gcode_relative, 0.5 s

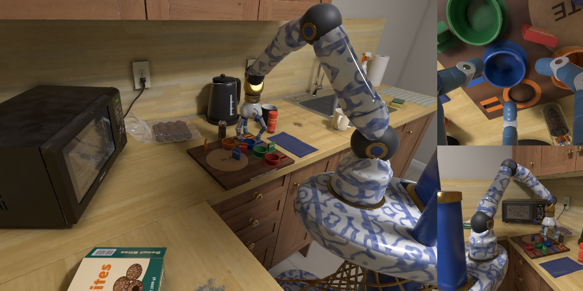R 410 -273 69, 0 0 -100, 99 -16 0, 64, tips 0 -40 146, 35 20 146, -35 20 146. Base. Camera 364 668 543, 15 -86 -49, -98 -20 4

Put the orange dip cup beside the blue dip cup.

G91 G1 X68.6 Y28.0 Z13.3 A-0.2 B0.1 C8.4 S68.3
